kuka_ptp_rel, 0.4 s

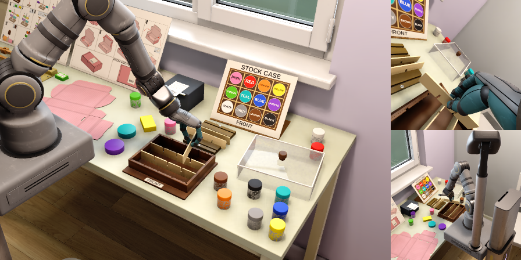R joints 28 39 9 120 77 -36 -36, 429 -219 93, 3 -6 -100, 33 -94 7, 0, tips 12 34 104, 18 45 105, 4 46 105. Torso joints 583. Base. Camera -404 -874 894, 64 50 -58, 62 -78 2

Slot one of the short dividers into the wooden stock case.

PTP_REL {A1 -0.55, A2 3.57, A3 -0.75, A4 -0.55, A5 2.02, A6 -2.97, A7 5.45}
